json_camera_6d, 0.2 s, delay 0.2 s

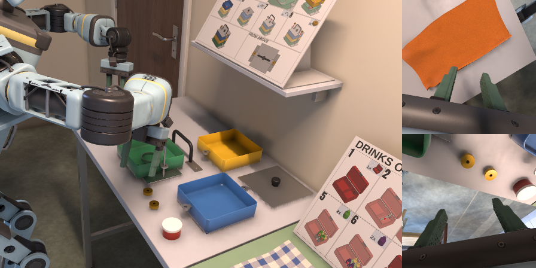R -170 90 1067, -24 97 9, 92 25 -30, 78. L -324 -155 1493, -13 94 33, -97 -20 17, 40. Base. Camera 711, 9 -87 -48
{"right": {"position": [-0.170, 0.090, 1.067], "rotation": [0.313, -0.014, 0.950, 0.920, 0.252, -0.300], "gripper": 0.078}, "left": {"position": [-0.324, -0.155, 1.493], "rotation": [-0.226, 0.292, -0.929, -0.965, -0.196, 0.173], "gripper": 0.040}, "base": [0.000, 0.000, 0.000]}

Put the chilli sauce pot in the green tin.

{"right": {"position": [-0.168, 0.093, 1.059], "rotation": [0.366, 0.043, 0.930, 0.887, 0.286, -0.362], "gripper": 0.078}, "left": {"position": [-0.324, -0.155, 1.493], "rotation": [-0.226, 0.292, -0.929, -0.965, -0.196, 0.174], "gripper": 0.040}, "base": [0.000, 0.000, 0.000]}
